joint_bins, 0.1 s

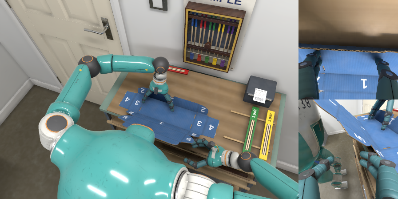R joints 12 95 -40 135 146 -29 -3, 238 -174 896, 3 87 -50, 99 -9 -10, 63, tips 0 -44 146, 12 36 147, -12 36 147. L joints 87 37 -75 89 -85 90 -22, 423 54 876, -24 2 -97, -2 -100 -2, 126, tips 0 76 145, 12 -75 146, -12 -74 147. Torso joints 471. Base. Camera -128 -233 1855, 48 29 -83, 39 -92 -9

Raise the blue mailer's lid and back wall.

135 136 124 130 127 130 155 109 128 128 128 128 127 128 128 127 128 128 128 128 128 128 128 128 239 128 128 128 128 129 129 128 128 128 128 128 128 128
